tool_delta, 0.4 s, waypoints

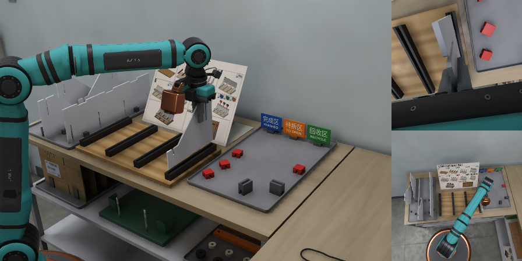R -23 659 1434, 0 100 0, 79 0 -62, 5. Base. Camera 827, -2 44 90, 100 5 0

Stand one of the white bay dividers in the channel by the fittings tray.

R501501520500500501495 B500500500
